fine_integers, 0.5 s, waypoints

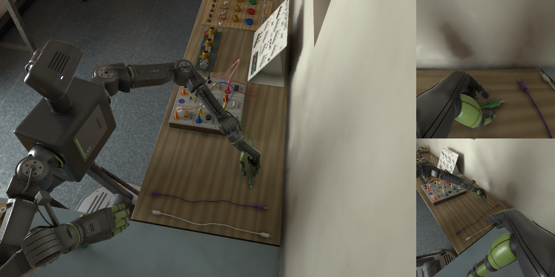R 323 -279 378, -31 38 -87, 77 64 1, 96, tips 15 -12 123, 21 106 124, 4 106 125, -13 107 122, -28 104 102. L 658 195 36, 19 -67 -72, -96 -29 1, 14, tips 15 -26 125, 15 -67 125, 7 -43 74, -10 -40 66, -21 -39 60. Base. Camera 698 -531 1247, -18 56 -81, 94 33 2
32296,-27944,37770,-11275,-24068,-3070,9600,1495,-1206,12306,2111,10567,12423,396,10634,12532,-1253,10670,12162,-2815,10437,10222,65810,19507,3551,20487,-15238,8261,1370,1494,-2645,12451,1530,-6708,12532,662,-4321,7449,-976,-4013,6560,-2135,-3947,5969,0,0,0

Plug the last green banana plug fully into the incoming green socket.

32257,-27947,37770,-11275,-24070,-3068,9600,1492,-1200,12307,2112,10562,12425,393,10631,12533,-1256,10666,12164,-2816,10434,10224,66886,17909,891,20605,-14955,8638,1354,1492,-2653,12451,1507,-6766,12550,658,-4330,7468,-980,-4007,6547,-2115,-3949,5975,-6,16,-2
